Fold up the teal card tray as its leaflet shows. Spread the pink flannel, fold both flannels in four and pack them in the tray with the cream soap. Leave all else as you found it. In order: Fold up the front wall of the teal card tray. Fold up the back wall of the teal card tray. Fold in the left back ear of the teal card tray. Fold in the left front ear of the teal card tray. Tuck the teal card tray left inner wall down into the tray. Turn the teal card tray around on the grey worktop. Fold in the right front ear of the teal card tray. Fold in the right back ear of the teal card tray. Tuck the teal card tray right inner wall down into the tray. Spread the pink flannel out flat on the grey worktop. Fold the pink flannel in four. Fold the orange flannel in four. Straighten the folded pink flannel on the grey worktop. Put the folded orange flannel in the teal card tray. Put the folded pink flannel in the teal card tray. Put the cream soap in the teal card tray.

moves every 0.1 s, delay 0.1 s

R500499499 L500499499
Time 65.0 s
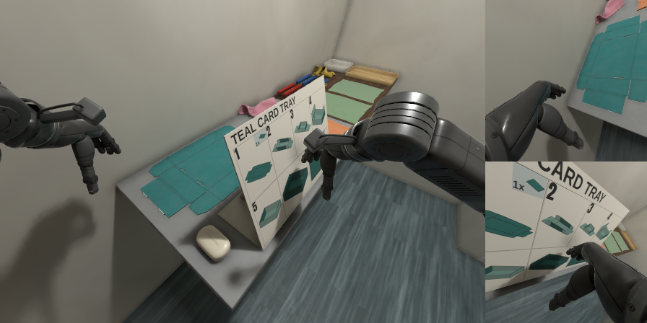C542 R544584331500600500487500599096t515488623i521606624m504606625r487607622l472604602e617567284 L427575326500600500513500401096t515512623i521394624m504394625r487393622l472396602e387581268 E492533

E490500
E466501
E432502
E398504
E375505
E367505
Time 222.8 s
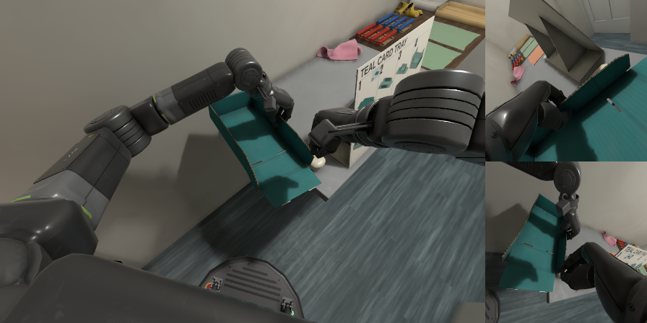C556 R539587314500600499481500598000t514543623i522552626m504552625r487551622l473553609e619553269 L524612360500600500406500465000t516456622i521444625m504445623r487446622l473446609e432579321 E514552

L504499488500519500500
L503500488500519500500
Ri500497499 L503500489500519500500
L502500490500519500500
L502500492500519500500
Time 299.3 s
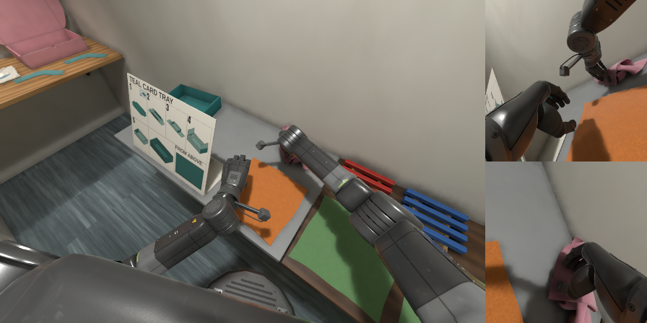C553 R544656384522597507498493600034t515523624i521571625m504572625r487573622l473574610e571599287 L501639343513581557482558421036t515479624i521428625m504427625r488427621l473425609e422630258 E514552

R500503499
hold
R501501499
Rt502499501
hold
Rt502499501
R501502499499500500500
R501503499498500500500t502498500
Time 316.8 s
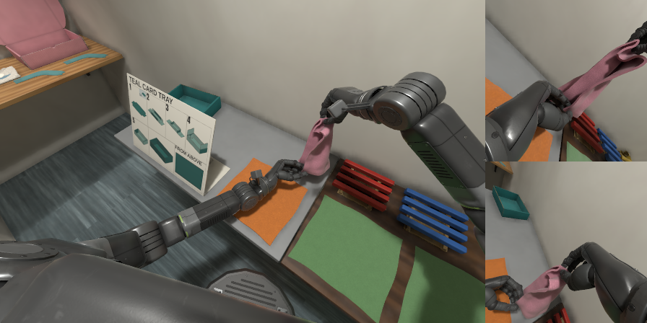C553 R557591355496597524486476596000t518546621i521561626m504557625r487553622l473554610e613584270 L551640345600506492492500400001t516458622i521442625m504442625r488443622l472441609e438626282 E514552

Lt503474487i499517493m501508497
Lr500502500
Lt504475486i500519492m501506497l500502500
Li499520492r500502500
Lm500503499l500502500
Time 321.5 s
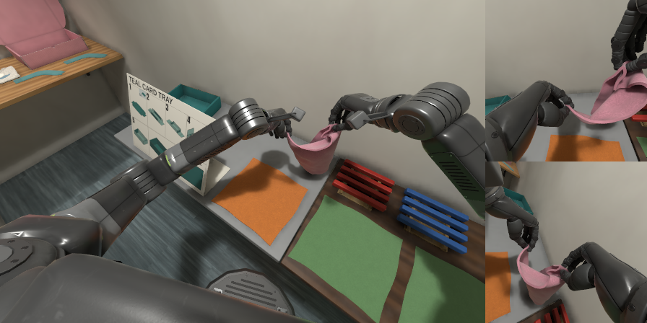C553 R563593350495597524480476595000t518546621i521561626m504557625r487553622l473554610e618584262 L532611361541591504477514404000t515447619i526444625m504449623r488450622l473448609e437603313 E514552

R502500497 L494481514507503512500
L493481514507503510500
R501500497500499499500 L493481513507503509500
R501499497 L493480513507503509500
R502500497500499500500 L493480513507503509500
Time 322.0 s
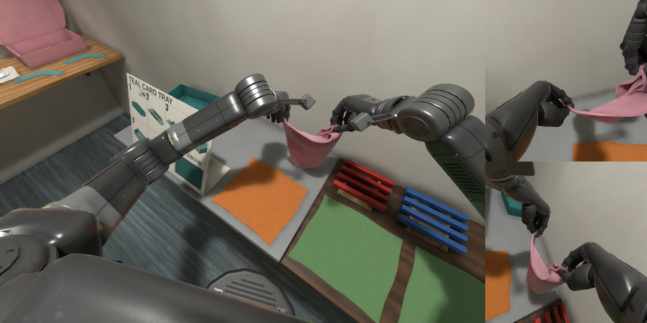C553 R564593350495597524479476595000t518546621i521561626m504557625r487553622l473554610e619584261 L529602368523596513469520407000t515446619i526444625m504449623r488450622l473448609e440592320 E514552

R502500498 L493480512507503509500
R501500498500499500500 L494483510505503508500
L495488507504502506500
R500498498 L497493504
hold
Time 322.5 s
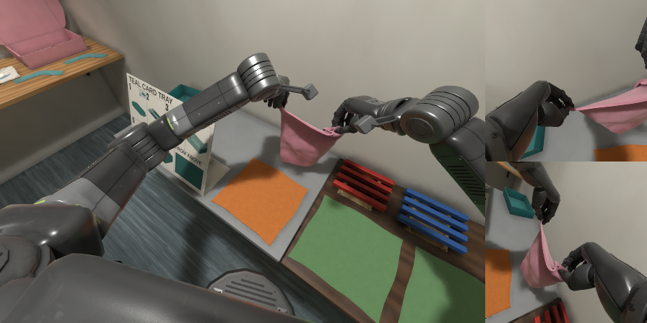C553 R565594349494597524478476594000t518546621i521561626m504557625r487553622l473554610e620584259 L526594374510597521462523411000t515446619i526444625m504449623r488450622l473448609e441585324 E514552

hold
R499499499
hold
hold
hold
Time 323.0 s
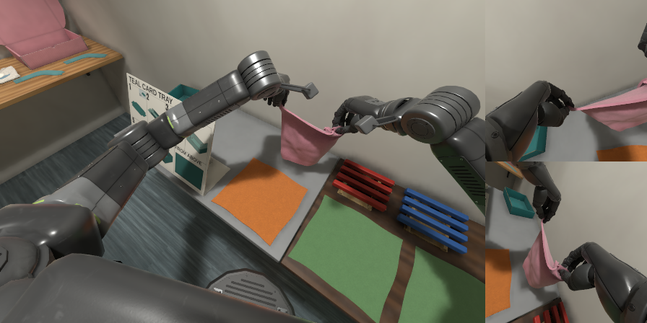C553 R565594349494597524478476594000t518546621i521561626m504557625r487553622l473554610e620584259 L526594375510597522461524411000t515446619i526444625m504449623r488450622l473448609e441584324 E514552

R498499499
hold
hold
hold
hold
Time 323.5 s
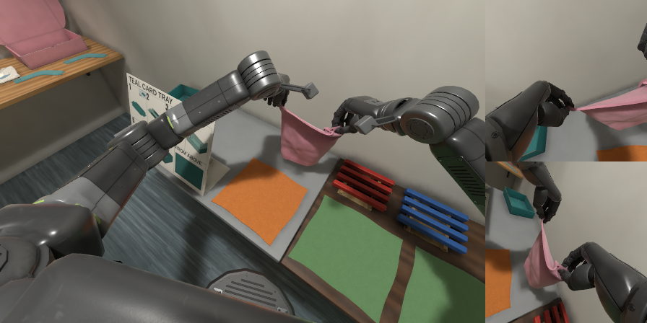C553 R565594349494597524478476594000t518546621i521561626m504557625r487553622l473554610e620584259 L526594375510597522462524411000t515446619i526444625m504449623r488450622l473448609e441584324 E514552

hold
hold
hold
hold
hold
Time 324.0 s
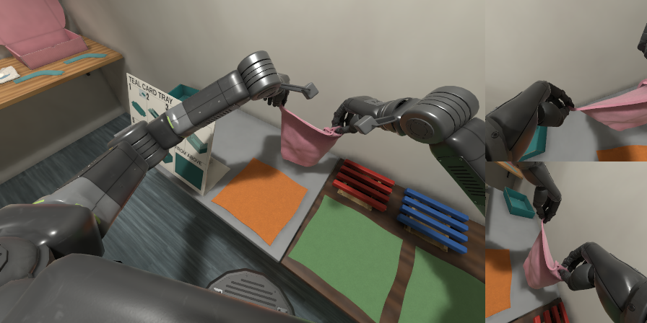C553 R565594349494597524478476594000t518546621i521561626m504557625r487553622l473554610e620584259 L526594375510597522462524411000t515446619i526444625m504449623r488450622l473448609e441584324 E514552

hold
hold
hold
hold
R498502497499500501500 L500496497501501500500
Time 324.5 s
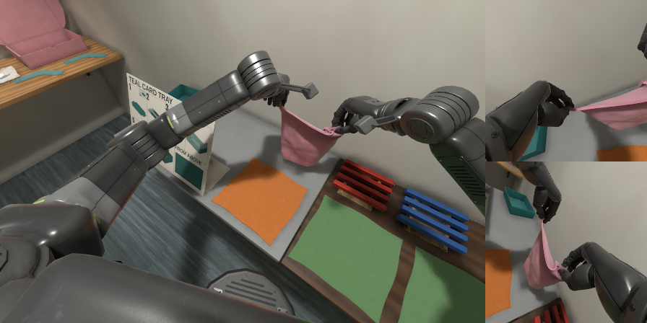C553 R565594349494597524478476594000t518546621i521561626m504557625r487553622l473554610e620584259 L526594375510597522462524411000t515446619i526444625m504449623r488450622l473448609e441584324 E514552

R496505494498499503500 L501493494502501500500
R494510492498499505500 L503490491502501499500
R493513490497498506500 L505487489503501498500
R493515490497498507500 L506485488503501498500
R494513490497498507500 L505485487503501499500
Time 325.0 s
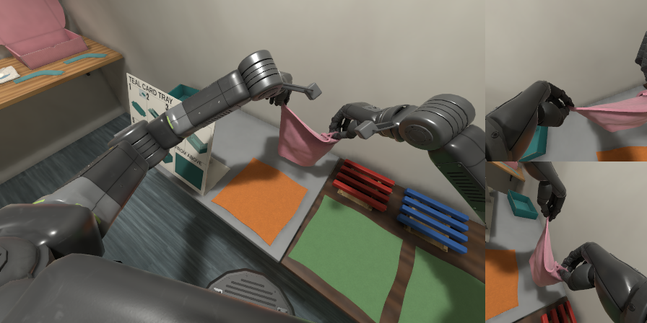C553 R563598346489597521478477595000t518546621i521561626m504557625r487553622l473554610e620586257 L527591372511596524461527412000t515446619i526444625m504449623r488450622l473448609e441584324 E514552

R494513491497498507500 L504485487503501499500
R494513493496498507500 L504485488503501499500
R494513494496498507500t501524487 L504485488503501498500
R494511495497499506500 L503485488503501498500
R493511496498499506500 L502485488503502498500e500494502
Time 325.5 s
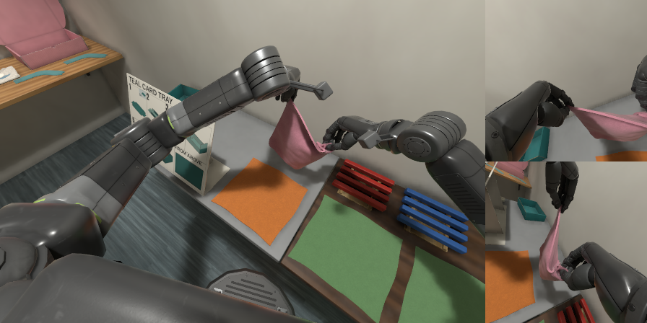C553 R560604342476596514477480595000t518546621i521561626m504557625r487553622l473554610e621589252 L530584367514595529460532414000t515446619i526444625m504449623r488450622l473448609e443583325 E514552

R492511497497498506500r500499500 L501484488503502499500
R491511499497497506500 L500484488503502499500
R490511500497498506500 L500484488503502498500
R490511501497498506500 L499484489504502498500
R490510501497498505500 L499483489504502498500
